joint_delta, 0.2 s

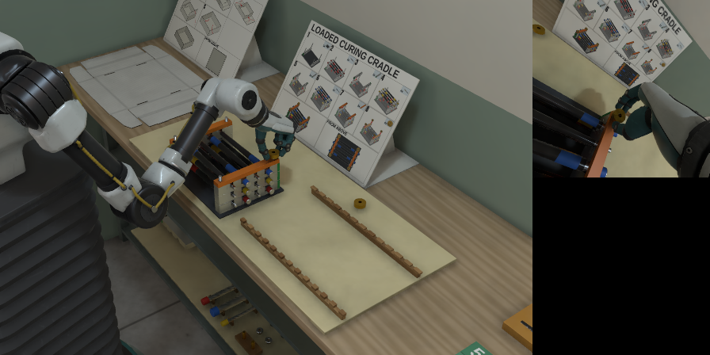R joints 22 13 104 3 -89 16, 528 -320 125, 0 0 -100, 97 -26 0, 22, tips 14 28 124, 23 66 125, 5 65 125, -10 43 56, -22 42 51. Torso joints 348. Base. Camera -617 -1262 1138, 62 52 -59, 64 -77 0

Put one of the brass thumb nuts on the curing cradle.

R504485493466497524485t502512497i499495499m500496499r500499500l500500500 B500500500
